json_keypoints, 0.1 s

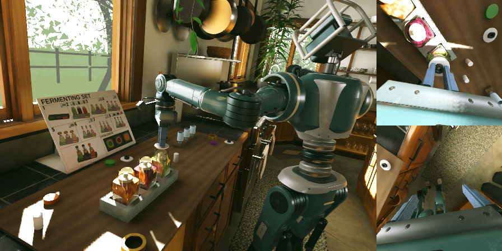R 364 -202 254, 0 0 -100, 0 -100 0, 110. L 176 600 171, 0 0 -100, 98 -18 0, 20. Base. Camera -576 888 476, 85 -44 -28, -43 -90 11
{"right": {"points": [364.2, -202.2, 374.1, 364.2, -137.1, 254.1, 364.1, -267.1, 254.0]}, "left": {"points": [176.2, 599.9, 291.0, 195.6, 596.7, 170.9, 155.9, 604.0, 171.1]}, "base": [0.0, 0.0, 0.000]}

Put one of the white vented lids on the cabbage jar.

{"right": {"points": [364.2, -202.1, 374.1, 364.2, -137.1, 254.1, 364.1, -267.1, 254.0]}, "left": {"points": [174.2, 600.9, 286.4, 189.2, 598.5, 166.3, 158.3, 604.2, 166.4]}, "base": [0.1, -0.1, 0.000]}
